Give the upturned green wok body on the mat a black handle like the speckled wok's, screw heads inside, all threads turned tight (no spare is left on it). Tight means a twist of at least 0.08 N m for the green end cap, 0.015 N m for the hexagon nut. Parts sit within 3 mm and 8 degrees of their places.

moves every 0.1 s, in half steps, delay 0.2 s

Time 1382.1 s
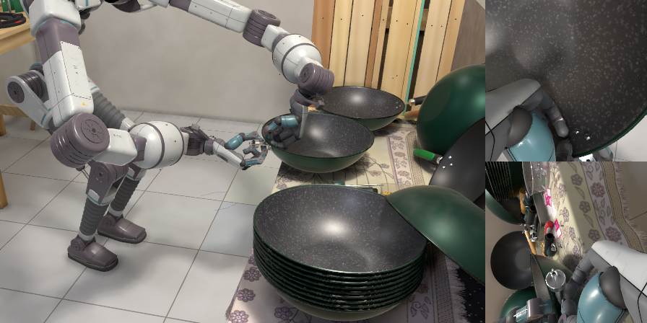C528 R522678625591464520540566436000t524547633i527568635m509556578e399645553 L524678626413547483463417457000t524455633i527430635m509445590e521612731

Lt500495498
L500502502t499495499i501502500
Ri501496498 Lt498495498
Lt497494498i502503499
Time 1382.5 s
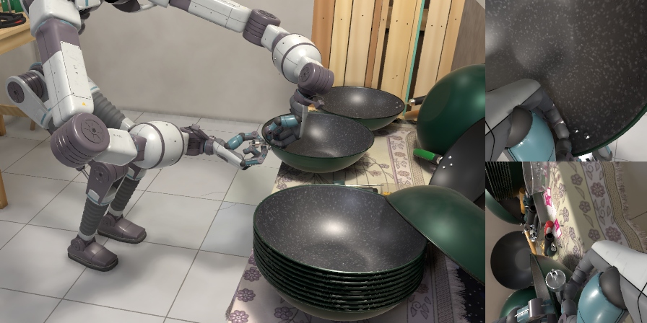C528 R522678625591463520540566436000t524547633i527568635m509556578e399645553 L524678626413547483463417458000t524453633i528435634m509445590e521612731

Lt497494498i503503499
Lt497493498i503504499
hold
Lt499493499i501503500
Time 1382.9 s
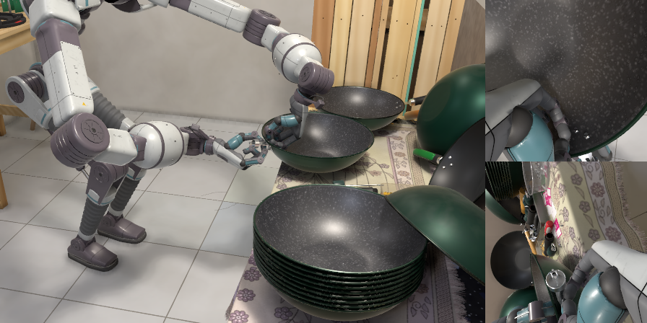C528 R522678625591463520540566436000t524547633i528568635m509556578e399645553 L524677626413547483463417458000t520451633i531437634m509445590e521612731

Lt496498500i502498502
Lt494500500i505496502
Lt494501499i505495501
Lt498504500i502494501
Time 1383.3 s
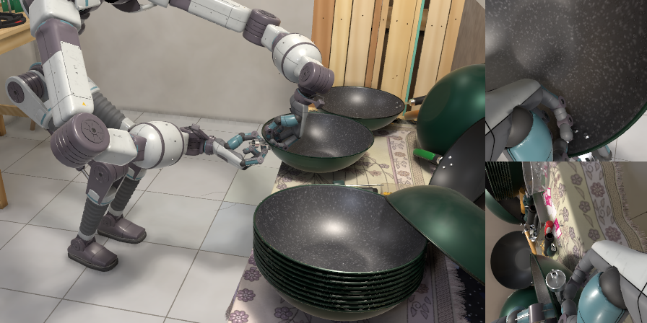C528 R522678625591463520540566436000t524547633i528568635m509556578e399645553 L524678626413547483463417457000t515450633i535436635m509445590e521612731

Lt504506500i497494500
Lt509507500i493494500
Lt510505500i491496500
Lt507501499i494499499
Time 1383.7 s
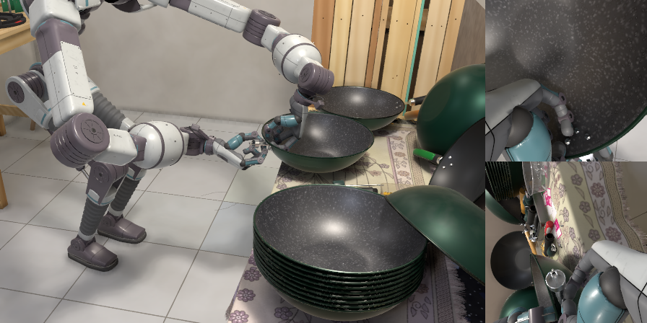C528 R522678625591464520540566436000t524547633i528568635m509556578e399645553 L524678626413547483463417457000t518456633i533429635m509445590e521612731

Lt504496499i497504499
Lt502492499i500507499
Lt500492499i501508499
hold
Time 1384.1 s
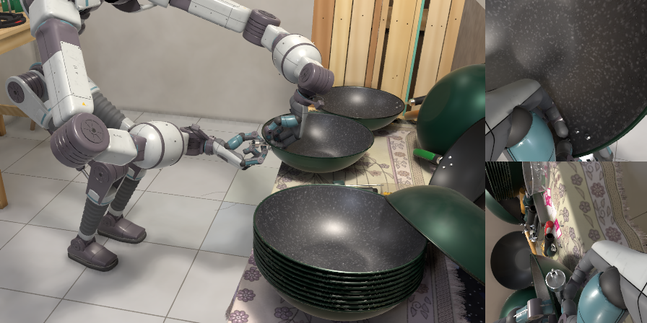C528 R522678625591464520540566436000t524547633i528568635m509556578e399645553 L524678626413547483463417457000t525454633i528433635m509445590e521612731

Lt499495498
Lt498495498i501502499
Li502502499
Lt497494498i503503499
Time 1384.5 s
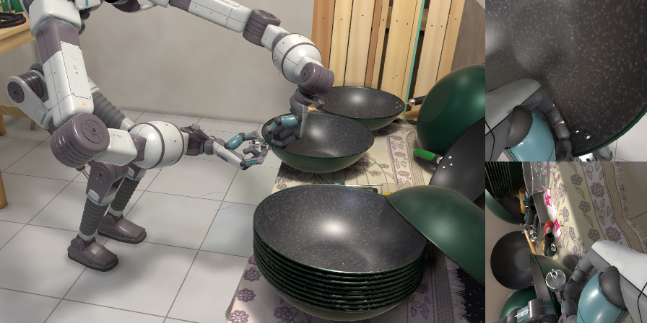C528 R522678625591464520540566436000t524547633i528568635m509556578e399645553 L524677626413547483463417458000t523453633i528435635m509445590e521612731

Lt497494498i503503499
Lt497493498i502503499
Li501503499
Rt503506497i500497499 Lt496497500i502499502
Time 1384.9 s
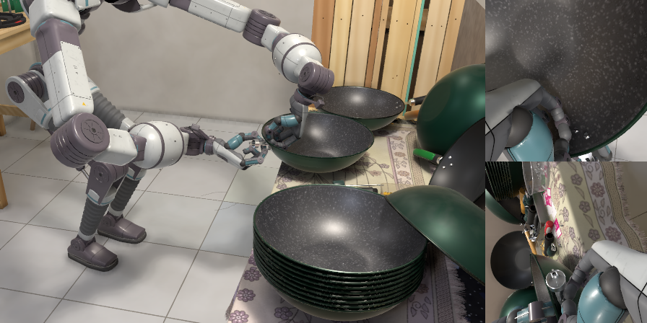C528 R522678625591463520540566436000t523547633i528568635m509556578e399645553 L524677626413547483463417458000t520451633i532437634m509445590e521612731

Lt495499500i504497502
Lt494501500i505495502
Lt497503500i504495501
Lt501506500i499494500
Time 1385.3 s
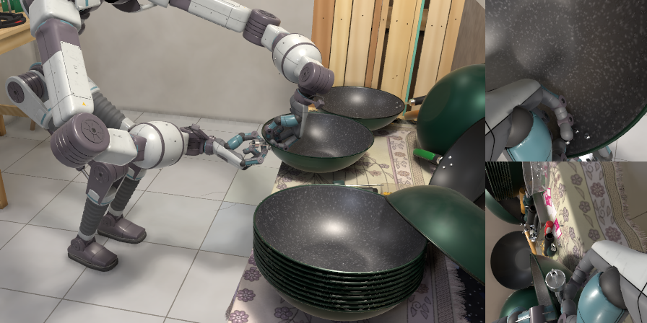C528 R522679625591464520540566436000t524547633i527568635m509556578e399645553 L524678626413547483463417457000t515450633i535436635m509445590e521612731

Lt507507500i494494500
Lt510506500i491495500
Lt509503500i493498500
Lt505498499i496502499
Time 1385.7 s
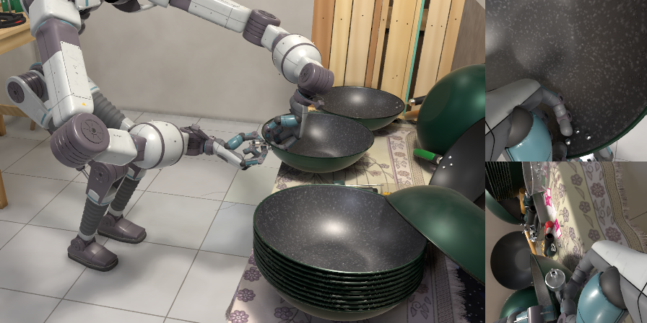C528 R522678625591464520540566436000t525547633i527568635m509556578e399645553 L524678626413547483463417457000t519457633i531428636m509445590e521612731

Lt503493499i499506499
Lt501492498i500508498
hold
Lt499495498
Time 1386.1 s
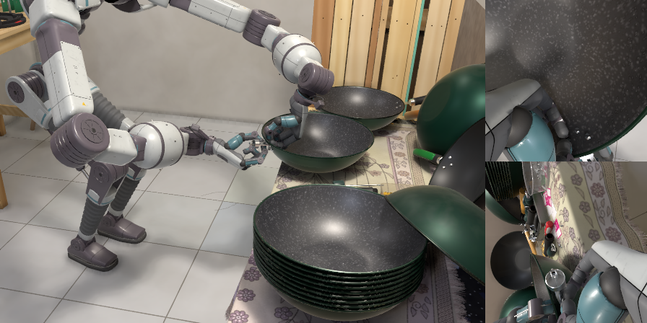C528 R522678625591464520540566436000t525547633i527568635m509556578e399645553 L524678626413547483463417457000t525454633i528433635m509445590e521612731

Li501502500
Lt498495499i502502500
Lt497494499
Lt497493498i503503499
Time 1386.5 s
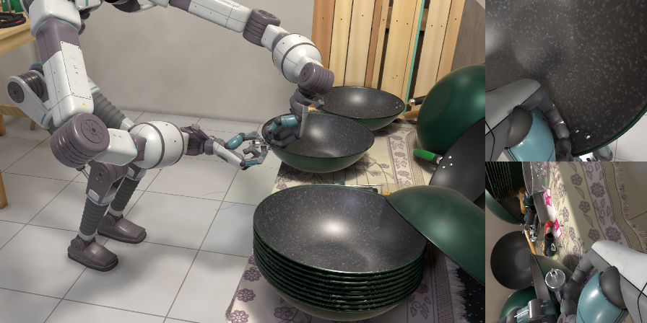C528 R522678625591464520540566436000t525547633i527568635m509556578e399645553 L524678626413547483463417458000t523453633i529435634m509445590e521612731

Lt497493498i502504499
Lt498493498i502504499
hold
Lt496498500i503498502
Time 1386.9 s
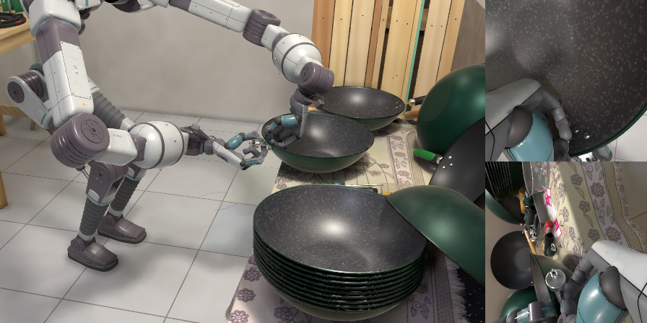C528 R522678625591464520540566436000t525547633i527568635m509556578e399645553 L524677626413547483463417458000t520451633i532438634m509445590e521612731

Lt494501500i505495502
hold
Lt499505500i502494501
Lt505506500i496494500
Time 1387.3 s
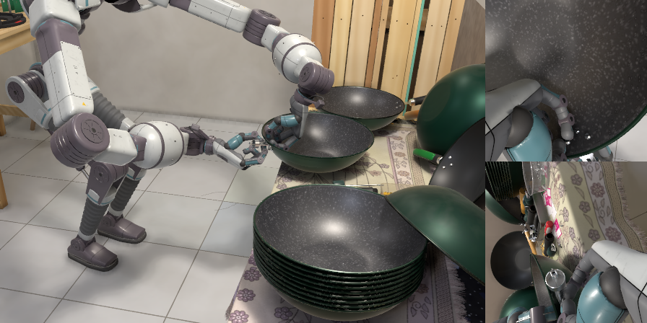C528 R522678625591464520540566436000t525547633i527568635m509556578e399645553 L524678626413547483463417457000t513451633i537434636m509445590e521612731

Lt509507500i492494500
Lt509505500i491496500
Lt506500499i494500499
Lt504495499i498505499
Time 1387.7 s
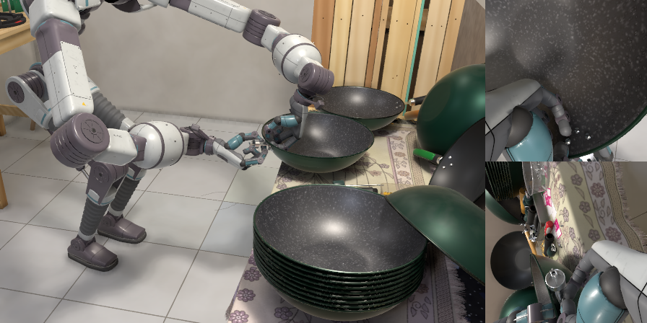C528 R522678625591464520540566436000t525547633i527568635m509556578e399645553 L524678626413547483463417457001t523458634i528428636m509445590e521612731

Lt502492498i500507498
Lt500493499i501507499
hold
Lt499495498
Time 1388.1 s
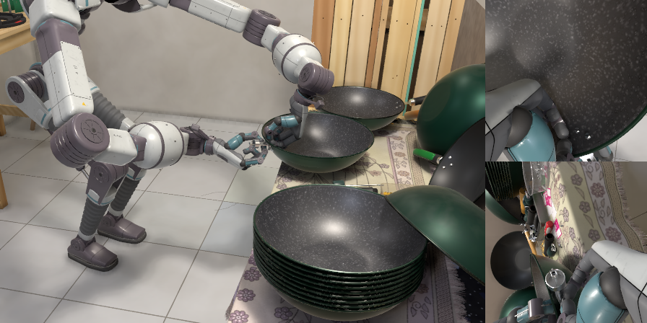C528 R522678625591464520540566436000t525547633i527568635m509556578e399645553 L524678626413547483463417458000t525454633i528434634m509445590e521612731

Lt498495498i501502499
Lt497494498i502502499
Lt497494498i503503499
Lt497493498i503503500
Lt498493498i502503500
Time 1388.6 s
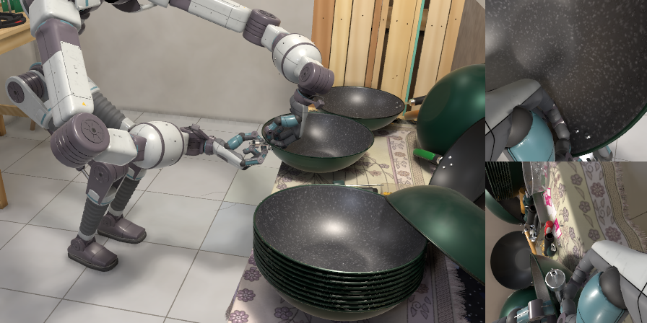C528 R522678625591464520540566436000t525547633i527568635m509556578e399645553 L524677626413547483463417458000t521452633i530436634m509445590e521612731

Li501503500
Lt497498500i503499502
Lt495500499i505496501
Lt494501499i505495501
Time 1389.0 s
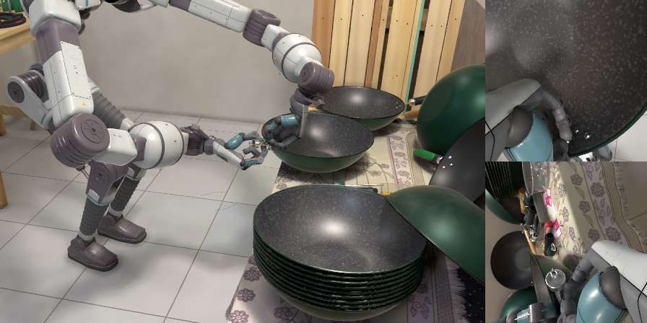C528 R522678625591464520540566436000t525547633i527568635m509556578e399645553 L524677626413547483463417458000t519451633i532438634m509445590e521612731

Rt500505497 Lt497503500i503494501
Lt502506500i498494500
Lt508507500i493494500
Lt510506500i491495500
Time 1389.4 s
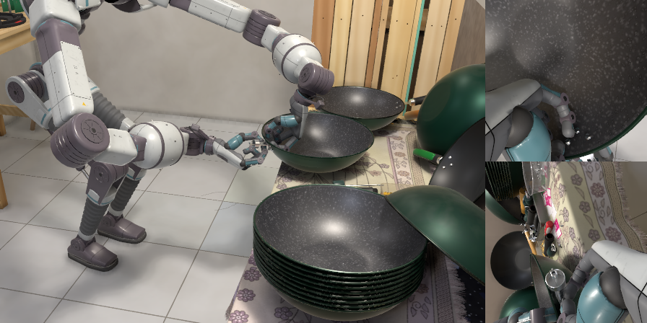C528 R522678625591464520540566436000t525547633i527568635m509556578e399645553 L524678626413547483463417457000t513452633i537433635m509445590e521612731

Lt508502500i493499500
Lt505497499i497503499
Lt502493499i499507499
Lt502492499i501507499
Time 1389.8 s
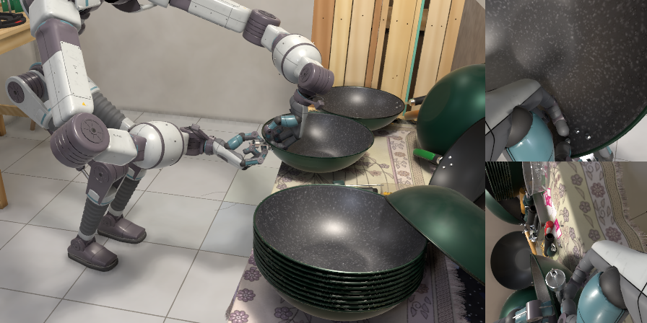C528 R522678625591464520540566436000t524547633i527568635m509556578e399645553 L524678626413547483463417457000t524457633i527429635m509445590e521612731

Lt500494499i501506499
Lt499495498
Lt498495498i501502499
Lt497495498i502502499
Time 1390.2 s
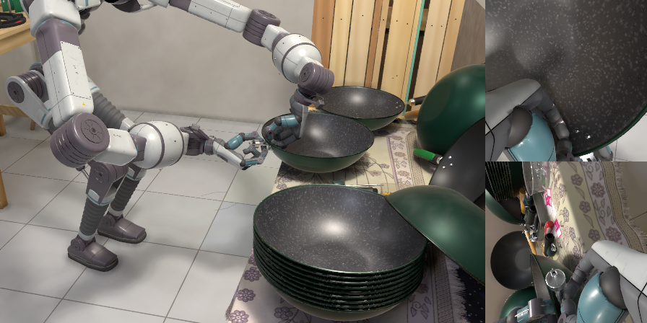C528 R522678625591464520540566436000t524548633i527568635m509556578e399645553 L524677626413547483463417458000t525453633i528435634m509445590e521612731

Lt497494498i503503499
Lt497493499
Li502503500
Lt498493499i501503500
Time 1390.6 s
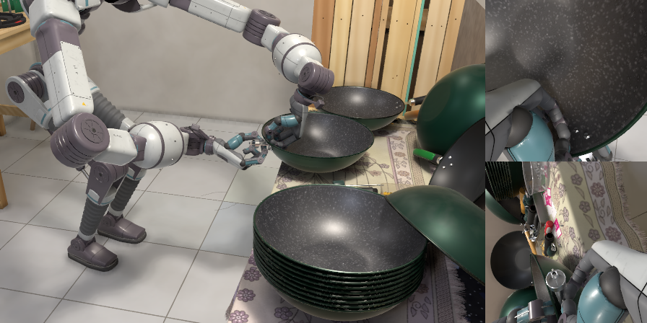C528 R522678625591464520540566436000t524547633i527568635m509556578e399645553 L524677626413547483463417458000t521452633i531436634m509445590e521612731

L498506502
Lt495499499i503498501
Lt494501499i505495501
Lt496502499
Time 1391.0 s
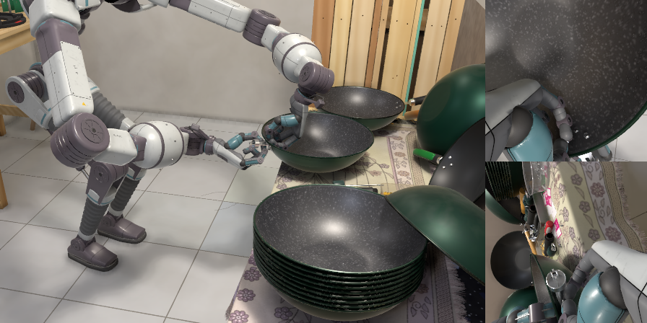C528 R522678625591464520540566436000t523547633i527568635m509556578e399645553 L524677626413547483463417458000t518450634i532439634m509445590e521612731

Lt500505500i501494501
Lt506506500i495494501
Lt510506500i492494500
Lt509504500i492497500
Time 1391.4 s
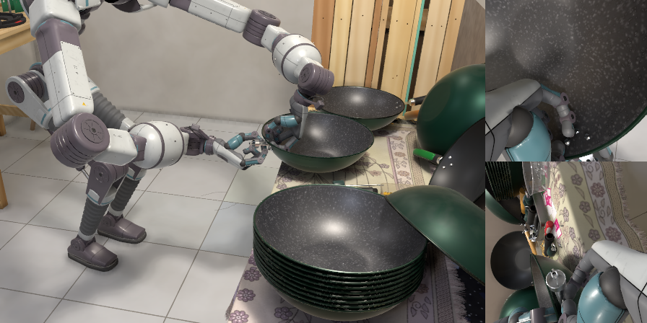C528 R522678625591464520540566436000t524547633i527568635m509556578e399645553 L524678626413547483463417457000t515454633i535431635m509445590e521612731

Lt505499499i495501499
Lt503495499i499505499
Lt502492499i501507499
Lt500493499i501507499
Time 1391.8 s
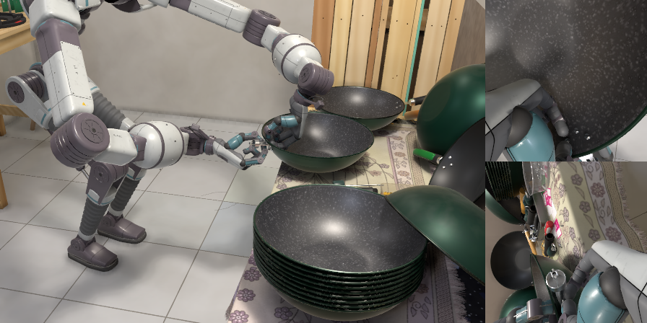C528 R522678625591464520540566436000t524547633i527568635m509556578e399645553 L524678626413547483463417457000t524457633i527429635m509445590e521612731

hold
Lt499494498i501505498
Lt498493498i502505498
Lt498493497i503506497
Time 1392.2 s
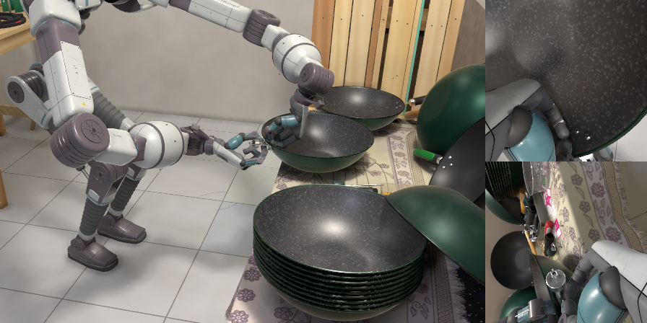C528 R522678625591464520540566436000t524547633i527568635m509556578e399645553 L524678626413547483463417457000t524455634i528432636m509445590e521612731

Lt498492497
Lt498492497i502507497
Lt498491498
Li501507498
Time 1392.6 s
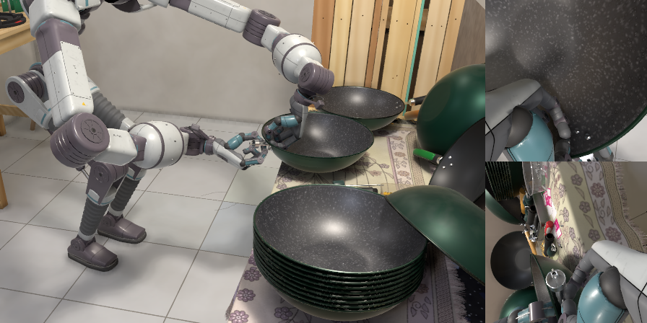C528 R522678625591464520540566436000t524547633i527568635m509556578e399645553 L524678626413547483463417457000t520452634i531433636m509445590e521612731

Lt497497499i502502499
Lt495501499i504499500
Lt495503499i504498500
Lt498505500i502496500
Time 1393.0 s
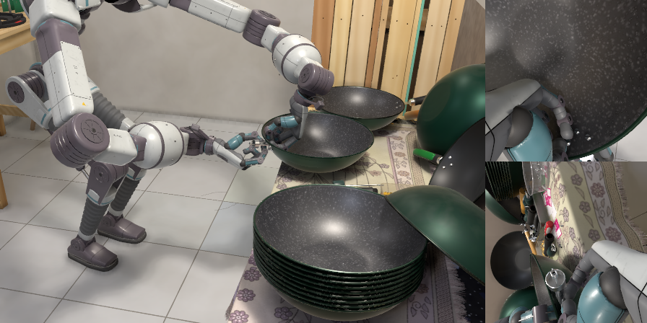C528 R522678625591464520540566436000t524547633i527568635m509556578e399645553 L524678626413547483463417457000t516449633i535435635m509445590e521612731

Lt504506500i497495500
Lt509507500i492494500
Lt510505500i491495500
Lt507501500i494499500
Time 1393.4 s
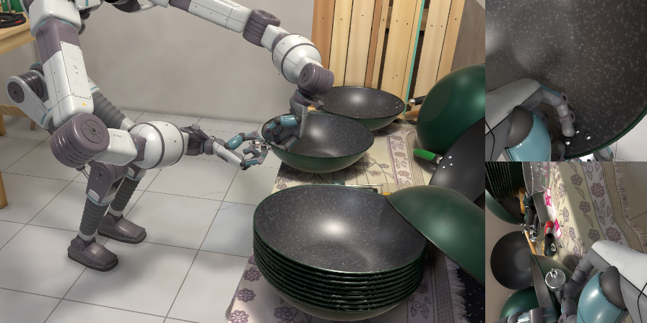C528 R522678625591464520540566436000t524547633i527568635m509556578e399645553 L524678626413547483463417457000t517455633i533430636m509445590e521612731

Lt504496499i498504499
Lt502492499i500507499
Li501508498
Lt500494499
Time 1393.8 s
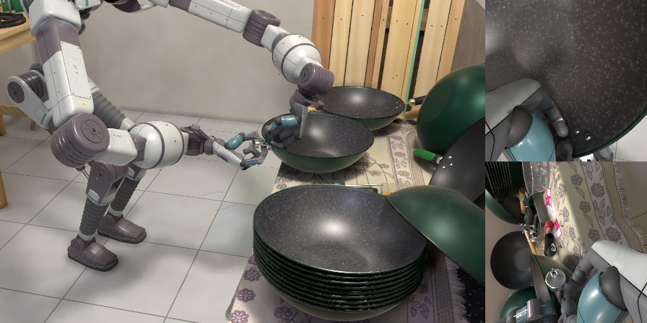C528 R522678625591464520540566436000t524547633i527568635m509556578e399645553 L524678626413547483463417457000t524456633i528430635m509445590e521612731

hold
Lt499494498
Lt499493497i502505498
Lt498493497
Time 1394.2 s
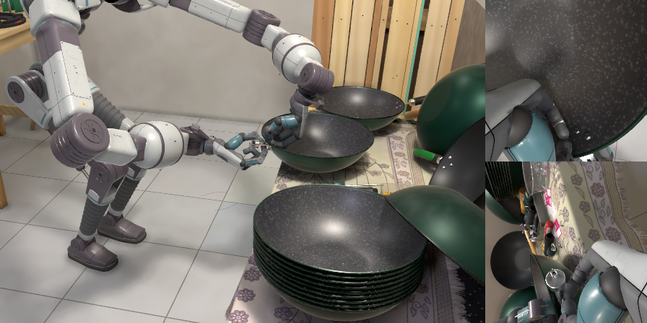C528 R522678625591464520540566436000t524547633i527568635m509556578e399645553 L524678626413547483463417457000t524454634i528432636m509445590e521612731

Li503506498
Lt498493498
Lt498493498
Lt497497500i502500500
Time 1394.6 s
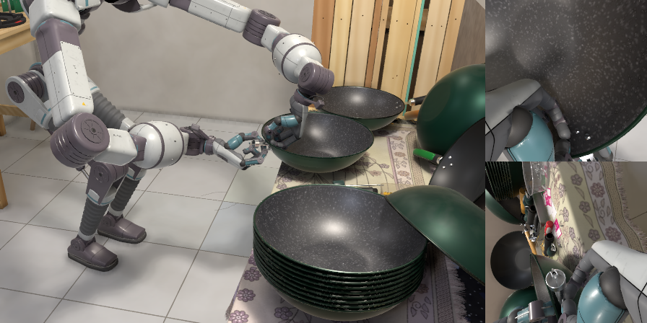C528 R522678625591464520540566436000t524547633i527568635m509556578e399645553 L524678626413547483463417457000t522453634i531434636m509445590e521612731

Lt496500499i503498500
Rt503506497 Lt495502499i504496500
L500502502t497503499i502495500
Lt502504500i499495501
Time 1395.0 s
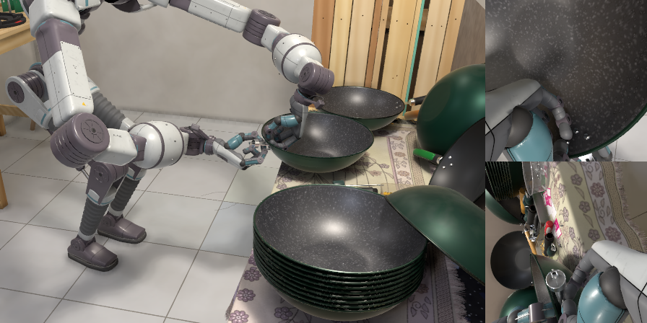C528 R522678625591464520540566436000t524547633i527568635m509556578e399645553 L524678626413547483463417457000t516453633i534434635m509445590e521612731

Lt506504500i495496500
Lt508504500i493497500
Lt506501500
Lt504498499i497502499
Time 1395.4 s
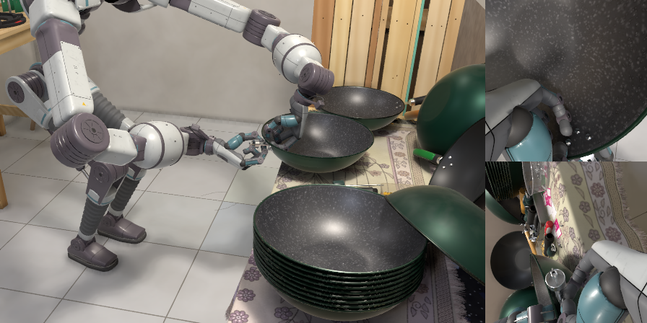C528 R522678625591464520540566436000t525547633i527568635m509556578e399645553 L524678626413547483463417457000t519457633i532429635m509445590e521612731

Lt502493499i499506499
Lt502492499i501508499
Lt500494499
hold
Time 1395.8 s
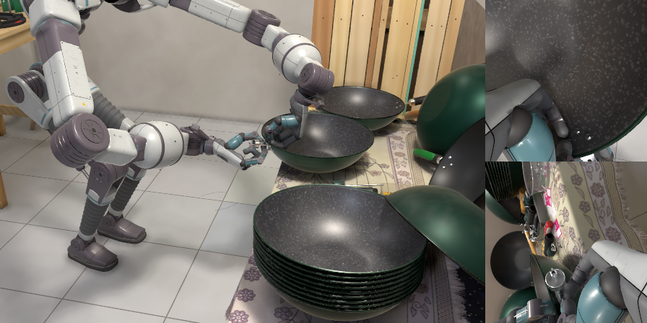C528 R522678625591464520540566436000t525548633i527568635m509556578e399645553 L524678626413547483463417457000t525454633i528433635m509445590e521612731

L500502500t499496499i500502499
hold
Lt499497499
Li501502499
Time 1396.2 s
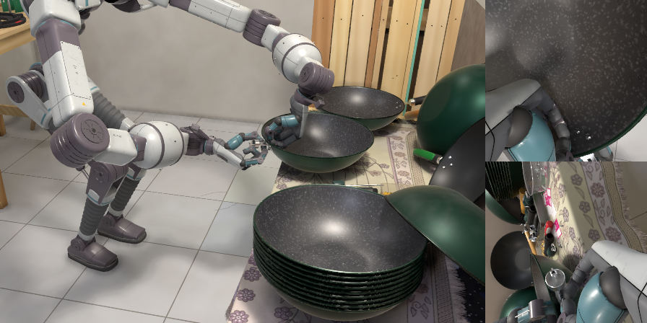C528 R522678625591464520540566436000t525548633i527568635m509556578e399645553 L524678626413547483463417457000t524451632i528435635m509445590e521612731

Lt499497499
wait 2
Lt498503501i501497501
Lt497506501i502494501
Lt497507501
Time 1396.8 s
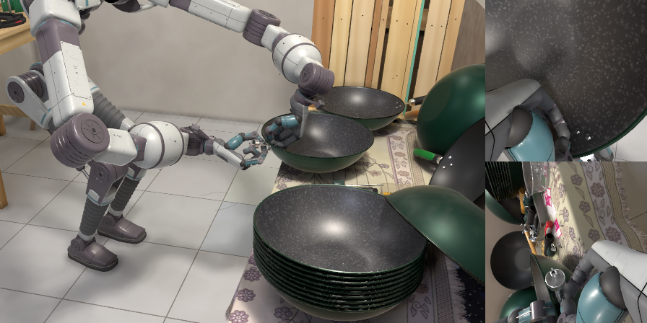C528 R522678625591464520540566436000t525548633i527568635m509556578e399645553 L524678626413547483463417457000t523450632i529435635m509445590e521612731

Lt499506501i501496500
Lt501504501i498498500
Lt504502500i497498500
Li497499500
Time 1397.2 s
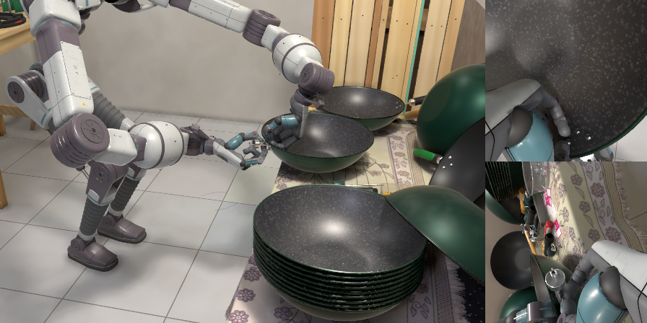C528 R522678625591464520540566436000t525548633i527568635m509556578e399645553 L524678626413547483463417457000t521457633i530428636m509445590e521612731

Lt503498499i498502499
Lt501495499i499505499
Rt500505497 Lt501492499i500508499
Lt500493499i501507499
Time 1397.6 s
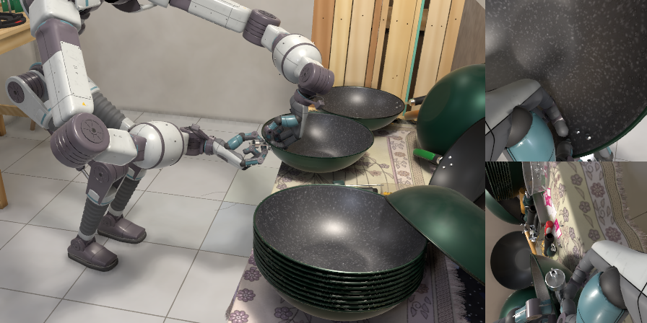C528 R522678625591464520540566436000t525548633i527568635m509556578e399645553 L524678626413547483463417457000t525456633i527429635m509445590e521612731

hold
hold
hold
hold
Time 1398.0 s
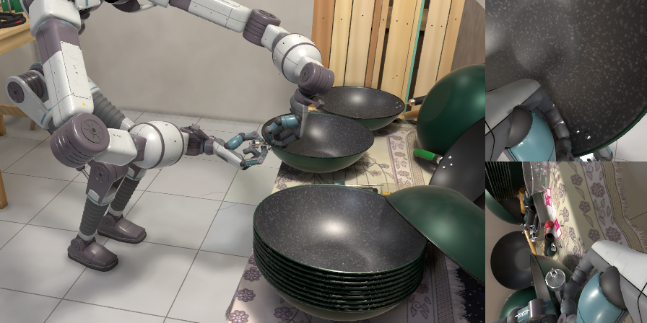C528 R522678625591464520540566436000t524548633i527568635m509556578e399645553 L524677626413547483463417458000t524452633i528435635m509445590e521612731

Lt500497499
hold
hold
hold
Li500501499
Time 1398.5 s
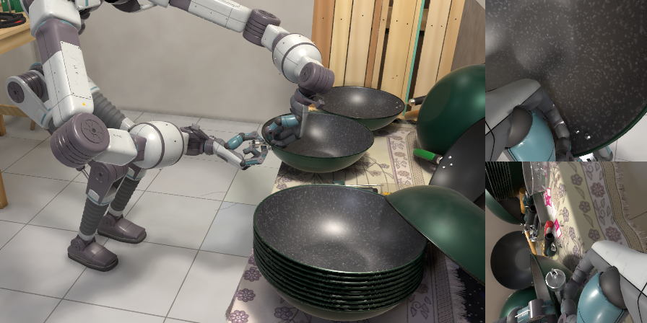C528 R522678625591464520540566436000t524548633i527568635m509556578e399645553 L524677626413547483463417458000t524452633i528435635m509445590e521612731

Lt500500499i500498500
Lt499505500i500494500
Lt499506501i501493501
Lt499505501
hold
Li500499500
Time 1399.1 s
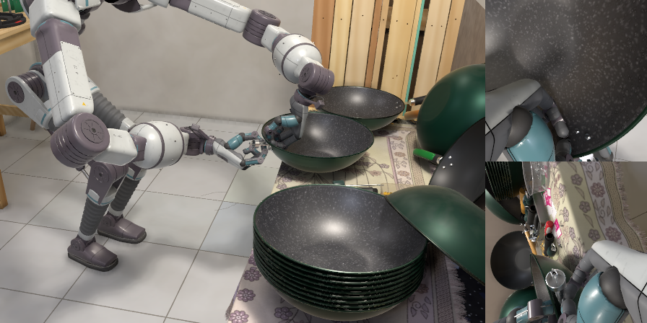C528 R522678625591464520540566436000t524548633i527568635m509556578e399645553 L524678626413547483463417457001t523458633i529428635m509445590e521612731

hold
hold
Lt501500500i498498500m500501502
Lm500501503
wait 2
R498500498
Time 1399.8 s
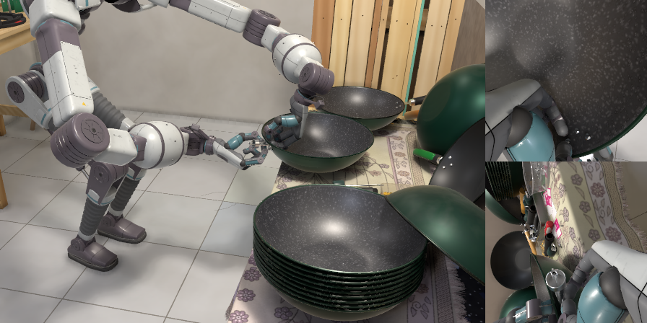C528 R522678625591464520540566436000t524547633i527568635m509556578e399645553 L524678626413547483463417457002t524458633i527425635m509446592e521612731

hold
hold
hold
Rt501503498i500498499
